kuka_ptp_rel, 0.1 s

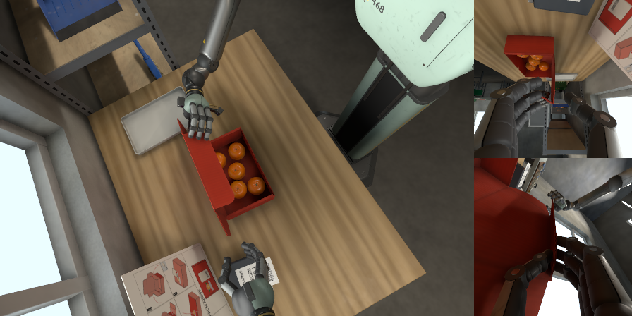R joints 39 45 -82 72 30 56 29, 586 -120 1006, 32 92 23, -66 4 75, 0, tips 0 -7 144, 23 11 147, 0 7 147, -23 4 144. L joints 91 45 -119 64 -32 58 -53, 637 234 1022, -1 -79 -62, 100 -7 6, 36, tips 0 27 145, 23 -26 147, 0 -26 146, -23 -26 146. Torso joints 838. Base. Camera 546 215 1716, -4 -29 -96, -88 47 -11

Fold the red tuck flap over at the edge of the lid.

R: GRIP(0.1)
L: GRIP(36.5)
